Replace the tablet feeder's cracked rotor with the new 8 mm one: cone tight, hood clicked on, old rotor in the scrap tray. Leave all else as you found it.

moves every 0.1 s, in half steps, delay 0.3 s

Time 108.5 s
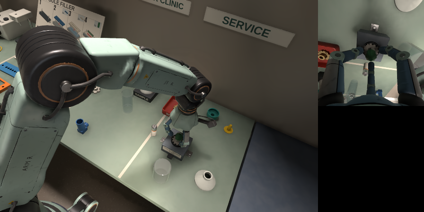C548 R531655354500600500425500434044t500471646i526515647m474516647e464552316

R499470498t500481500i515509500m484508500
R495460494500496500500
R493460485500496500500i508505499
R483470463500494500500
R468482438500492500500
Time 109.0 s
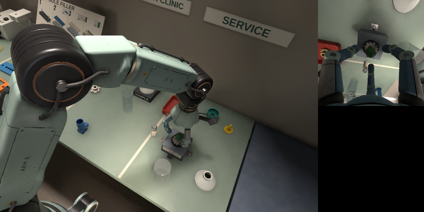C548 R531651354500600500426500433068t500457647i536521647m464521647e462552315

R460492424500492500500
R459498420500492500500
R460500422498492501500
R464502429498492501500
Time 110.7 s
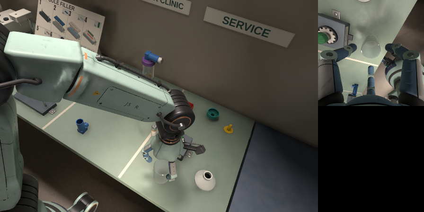C548 R516650324500600500434500425071t500456646i538522646m463521646e444542302

R500534500
R500524500t500498500i503502500
R500512500
hold
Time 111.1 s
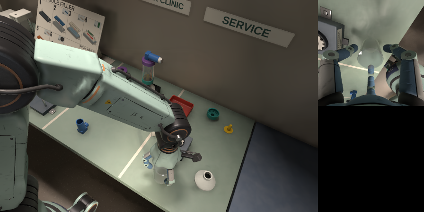C548 R516661324500600500434500425070t500456647i537521647m463522647e450544304

hold
Rt500512500i490494500m510494500
hold
Rt500512500i489494500m511494500
Rt500504499i495497499m505497499
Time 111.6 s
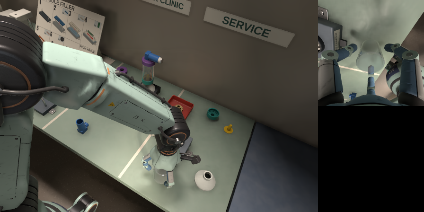C548 R516663324500600500434500425073t500455647i539522647m461523647e452544305

Rt500513495i484491494m517490493
Rt500523490i472484486m529483485
Rt500528488i467481482m534480481
Rt500526489m533481482
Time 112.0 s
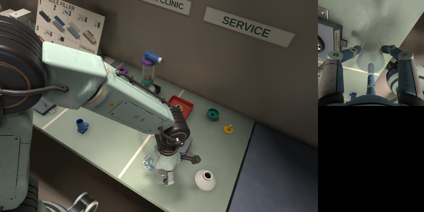C548 R516663324500600500434500425054t500465647i530517647m469518647e452544305

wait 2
R500486500m532480482
R500466500
R502442506
R507424515
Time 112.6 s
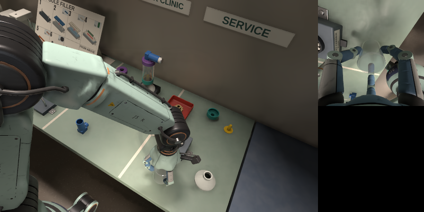C548 R516663324500600500434500425051t500467646i530517646m471518646e451544305

R515418532
R523422548
R531436565
R537452572
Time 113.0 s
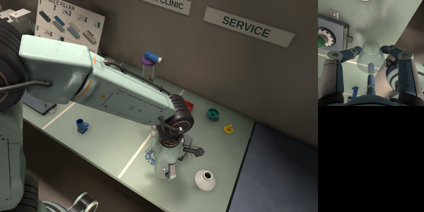C548 R517651326500600500434500425051t500467646i530517646m470518646e446542303

R540466578
R538482577
R531502565
R523520548
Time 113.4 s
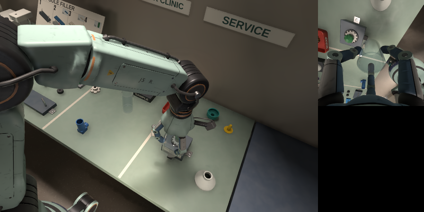C548 R523637339500600499434500425051t500467646i530517646m470517646e449543305

R514542527i467483482
R505558509
R500554500
R500538500
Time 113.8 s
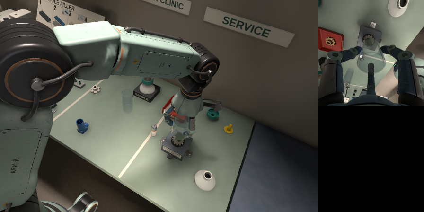C548 R531637353500600499434499425051t500467646i530517646m470517646e458549312

R500520500
hold
hold
hold
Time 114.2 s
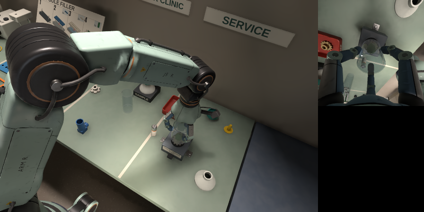C548 R531648354500600500434500425051t500467646i529517646m470517646e462551315

R502508499
R502516496
R500518497
R500518500
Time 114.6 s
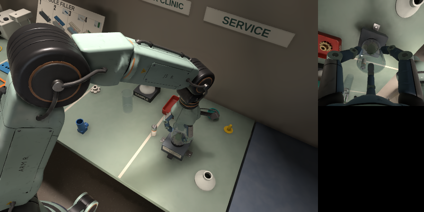C548 R531648354500600500434500425051t500467646i529517646m470517646e462551314

R500518500t500525490i468482483m533482482
R500520500
R502524499
R502528499500500500500
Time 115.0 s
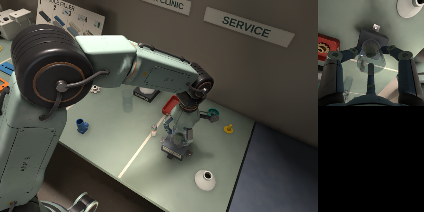C548 R531652354500600500434500425051t500467646i529517646m470517646e463552315

R502528499
hold
hold
R502518499
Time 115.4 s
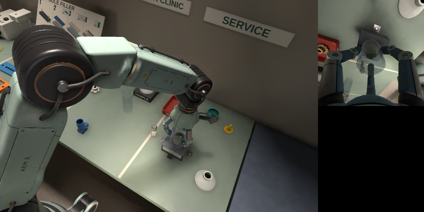C548 R531653354501600501434501425051t500467645i528517645m470517645e463552315

R502512499
R502506499
R502500499
R502496499
R502496499
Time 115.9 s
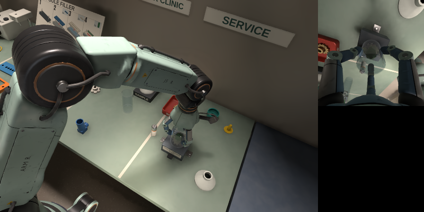C548 R531653354501600500434501425051t500467645i528517645m469517645e463552315

R502496499
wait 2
Rt500513496i483490494m518490494
Rt500499500i499500500m501500500
R502482499t500498500i502501500m498501500
R502464499t500496500i503502500m497502500
R499438498t500490500i509505500m492505500
R499420498t500483500i515508500m485509499
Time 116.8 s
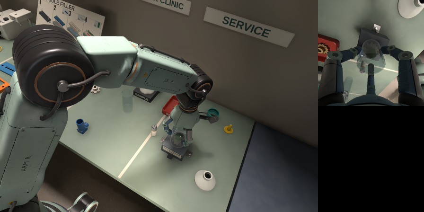C548 R532652354500600500434500425054t500466646i530518646m468518646e462552315

R499414498m489507500
R498414501t500491500m494504500
R498434501i504502500
R500458500
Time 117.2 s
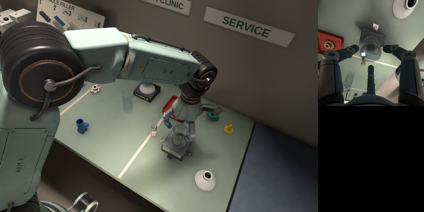C548 R532640354501600500434501425073t500456646i537522646m460523646e459549313

R500482500
R500496500
R500500500
hold
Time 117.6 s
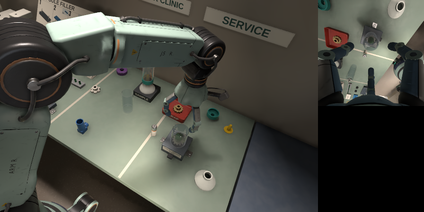C548 R531625354500600500434500425090t500447646i546527646m454527646e456547311

hold
hold
hold
hold
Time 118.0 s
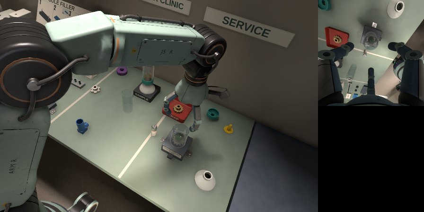C548 R531625354500600500434500425090t500447646i546527646m454527646e456547311

hold
hold
hold
hold
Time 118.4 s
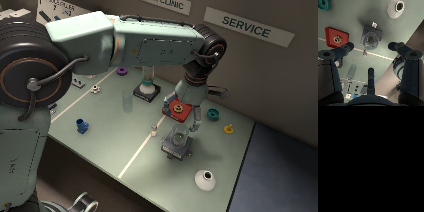C548 R531625354500600500434500425090t500447646i546527646m454527646e456548311

done
